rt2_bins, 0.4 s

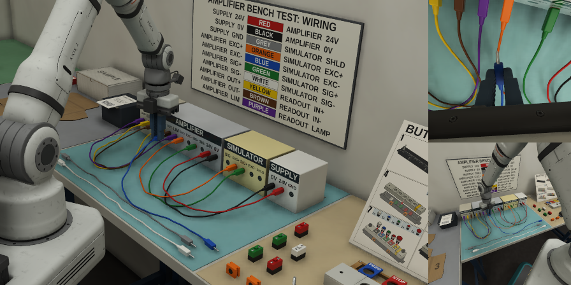R 598 -20 90, 0 0 -100, -18 -98 0, 11. Base. Camera -719 -658 700, 86 31 -40, 35 -94 4

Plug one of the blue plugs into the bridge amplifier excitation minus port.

0 150 99 110 129 128 77 255 128 128 128
